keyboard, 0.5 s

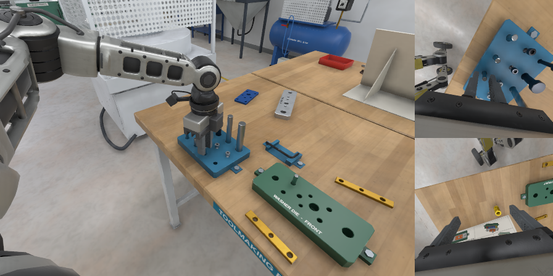R 379 211 -21, 1 100 0, -62 0 79, 110. L -7 374 420, 1 100 1, 54 -1 84, 24. Base. Head 29 39. Camera 427, 0 63 77, 100 0 0

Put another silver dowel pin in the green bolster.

L> f7 w1
